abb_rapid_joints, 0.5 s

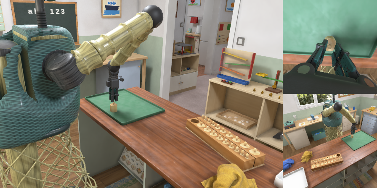R joints 118 2 50 118 -77 -45 112, 499 130 104, -1 0 -100, -21 -98 1, 24. Torso joints 696. Base. Camera -284 -1191 727, 57 74 -36, 80 -60 3
MoveAbsJ [117.6,2.2,50.0,118.4,-77.0,-44.9,112.2], vmax, fine, tool0;
g_MoveTo 24.0;
Set_torso [695.9];
Set_base [0.0,0.0,0.0];

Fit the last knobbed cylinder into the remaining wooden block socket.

MoveAbsJ [115.7,0.9,48.6,117.5,-79.4,-43.6,113.8], vmax, fine, tool0;
